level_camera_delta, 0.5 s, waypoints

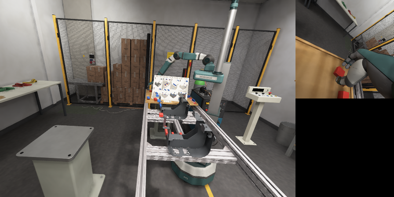R 67 475 1709, 6 99 11, -89 0 45, 39, tips 16 20 124, 21 74 125, 4 74 125. Base. Camera 517, 2 34 94, 100 -5 0

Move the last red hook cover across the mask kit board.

R500510500500500500499m500500500 B500500500
